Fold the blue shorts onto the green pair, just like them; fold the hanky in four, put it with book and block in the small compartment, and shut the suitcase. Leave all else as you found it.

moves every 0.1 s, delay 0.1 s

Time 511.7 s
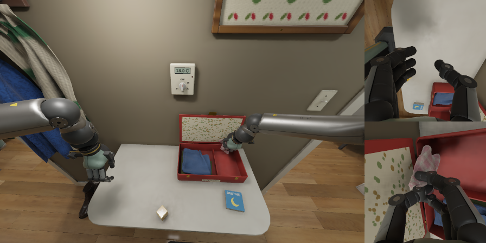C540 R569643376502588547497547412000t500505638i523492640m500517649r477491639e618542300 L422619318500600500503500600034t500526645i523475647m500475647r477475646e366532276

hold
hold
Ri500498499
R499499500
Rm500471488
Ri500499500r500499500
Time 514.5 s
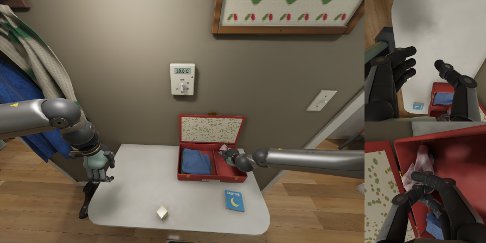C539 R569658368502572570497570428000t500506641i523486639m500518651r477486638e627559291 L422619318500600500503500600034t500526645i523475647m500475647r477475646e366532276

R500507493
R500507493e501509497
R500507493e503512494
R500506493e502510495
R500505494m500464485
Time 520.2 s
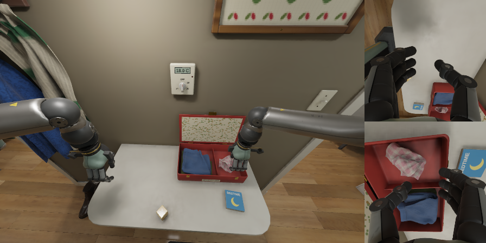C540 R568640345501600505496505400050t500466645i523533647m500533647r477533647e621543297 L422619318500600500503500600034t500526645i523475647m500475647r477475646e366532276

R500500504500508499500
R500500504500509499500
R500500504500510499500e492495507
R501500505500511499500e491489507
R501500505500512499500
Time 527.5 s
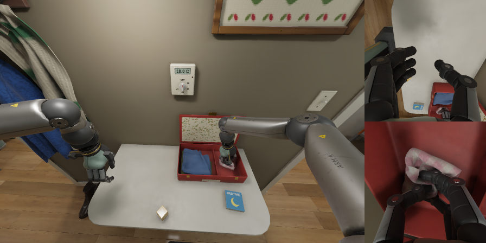C540 R572668364526596499404526504000t500503638i523499641m500517648r477495640e590556317 L422619318500600500503500600034t500526645i523475647m500475647r477475646e366532276

Rt500515490i500496498m500475490
hold
R500498499t500511493i500499500m500477492r500501501
R500493498500499502500t500508496i500501501m500480493r500503502
R499489498500499503500t500505498i500502502m500481494r500504503
R500485498500500503500t500504499i500502502r500504503
R499483498500500503500t500504499m500482494r500503502
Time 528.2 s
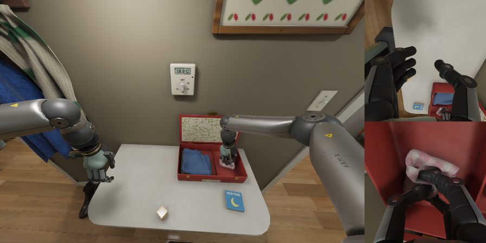C540 R572665364524597499403524503000t500502639i523499642m500517649r477497642e592555316 L422619318500600500503500600034t500526645i523475647m500475647r477475646e366532276

R499481498501500504500t500504499i500501501
R499481497500500504500
R499480496500500504500t500503499
R498479496500500505500
R499478496500500505500m500483494
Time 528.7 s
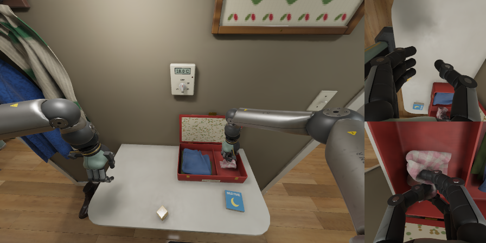C540 R571655363517599499401517503000t500502640i523501644m500517650r477499643e599549313 L422619318500600500503500600034t500526645i523475647m500475647r477475646e366532276

R499478496500500505500
R499478495500500505500
R500479494500500505500
R499480494500500504500e508485493
R499481494500500504500e505482494
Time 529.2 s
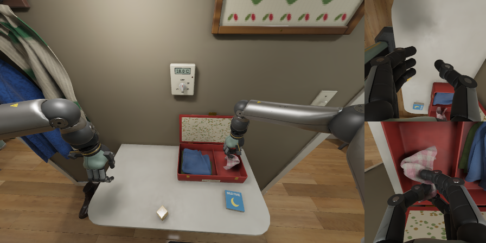C540 R570644361508600500400508503000t500502640i523501644m500517650r477499643e606543309 L422619318500600500503500600034t500526645i523475647m500475647r477475646e366532276

R499483495500500504500t500503499r500501501e507487493
R499485495500500504500e506491494
R499487495500500503500e507495494
R501489496500500502500e505498496
Re501499499
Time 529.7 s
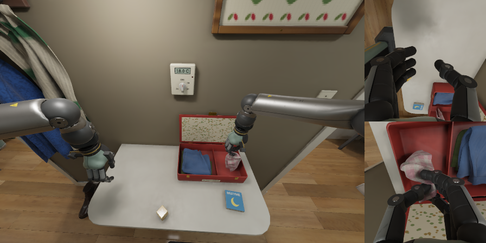C540 R569635359501600500400501503000t500501640i523501644m500517650r477500644e610536305 L422619318500600500503500600034t500526645i523475647m500475647r477475646e366532276

hold
hold
hold
hold
hold
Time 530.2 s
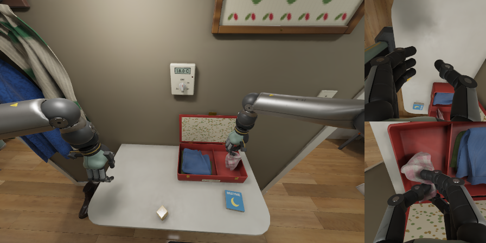C540 R569635359501600500400501503000t500501640i523501644m500517650r477500644e611536304 L422619318500600500503500600034t500526645i523475647m500475647r477475646e366532276

hold
hold
hold
hold
R500492498
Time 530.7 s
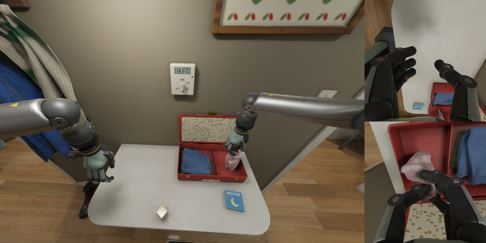C540 R569635359501600500400501503000t500501640i523501644m500517650r477500644e611536304 L422619318500600500503500600034t500526645i523475647m500475647r477475646e366532276

R499484497
R499479496e499485497
R498477494e498480496
R497477493e498482496
R496478493e499486496
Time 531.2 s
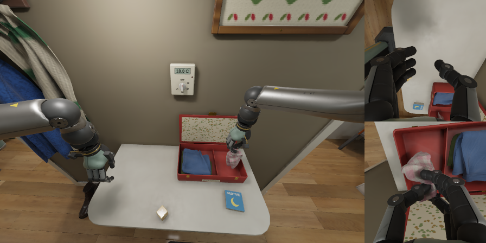C540 R568626357501600500400501503000t500501640i523501644m500517650r477500644e611530302 L422619318500600500503500600034t500526645i523475647m500475647r477475646e366532276

R495479491500500500500e498486496
R494481490e497482495
R493485489e497486496
R492489488e499492497
R489492484
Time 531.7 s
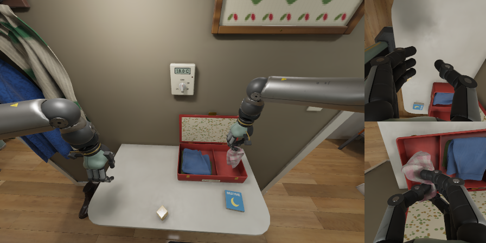C539 R565616353501600500400501503000t500501640i523501644m500517650r477500644e611522299 L422619318500600500503500600034t500526645i523475647m500475647r477475646e366532276

R486493481
R483494478
R480495477e496491499
R478496475e492485499
R477496475e492488500
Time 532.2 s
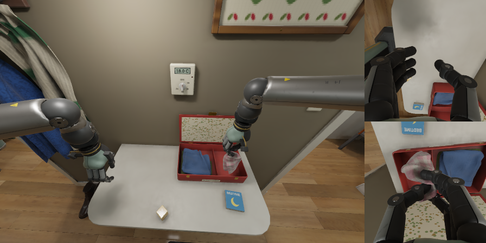C540 R556613342501600500400501503000t500501640i523501644m500517650r477500644e611519298 L422619318500600500503500600034t500526645i523475647m500475647r477475646e366532276

R478497476e493494502
R478498476
R480499478
R481500480
R482502482
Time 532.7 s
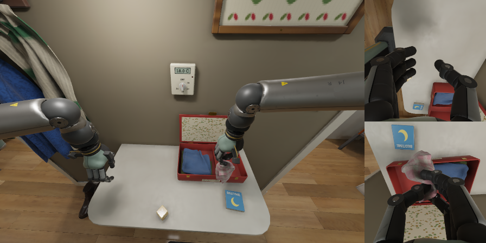C539 R545612330501600500400501503000t500501640i523501644m500517650r477500644e607514299 L422619318500600500503500600034t500526645i523475647m500475647r477475646e366532276

R483504484
R484505485
R484505485
R485505486
R487505488
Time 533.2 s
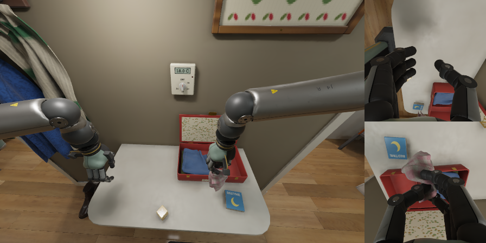C539 R535615322501600500400501503000t500501640i523501644m500517650r477500644e602515303 L422619318500600500503500600034t500526645i523475647m500475647r477475646e366532276

R489505490
R490505491e490500506
R494503493
hold
hold
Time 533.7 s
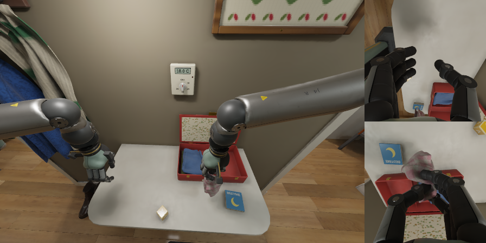C539 R530617318501600500400501503000t500501640i523501644m500517650r477500644e597515306 L422619318500600500503500600034t500526645i523475647m500475647r477475646e366532276

hold
hold
hold
R502500499
hold
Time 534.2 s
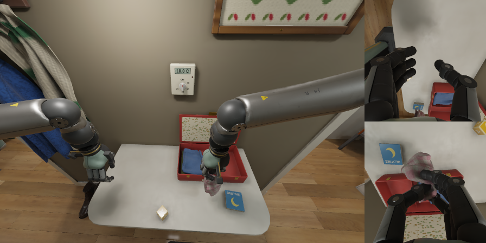C539 R530617318501600500400501503000t500501640i523501644m500517650r477500644e597515306 L422619318500600500503500600034t500526645i523475647m500475647r477475646e366532276

hold
R501499499
hold
hold
hold
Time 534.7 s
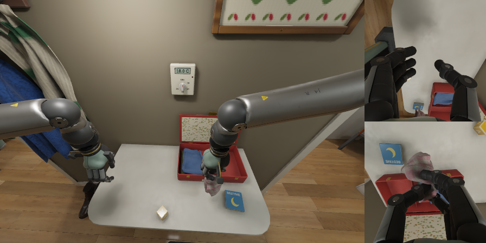C539 R531617318501600500400501503000t500501640i523501644m500517650r477500644e597515306 L422619318500600500503500600034t500526645i523475647m500475647r477475646e366532276

hold
hold
hold
hold
hold
